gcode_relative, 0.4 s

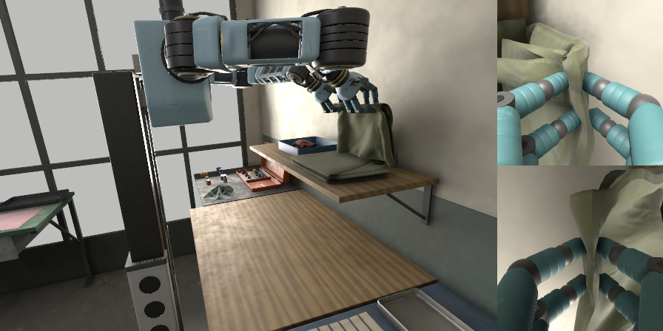R 624 -75 533, 79 0 -61, -61 0 -79, 3, tips 18 -1 130, 19 18 130, -19 21 129, -19 2 128. L 627 76 526, 79 0 -61, 61 0 79, 4, tips 19 5 130, 19 -15 128, -19 -5 127, -19 14 130. Base. Camera 27 -797 589, 24 94 -25, 96 -27 -8

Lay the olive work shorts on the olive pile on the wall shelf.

T1 G91 G1 X-20.2 Y-0.5 Z-6.3 A0.0 B0.0 C0.0 S0.0
T2 G91 G1 X-20.0 Y0.1 Z-5.4 A0.0 B0.0 C0.0 S0.0
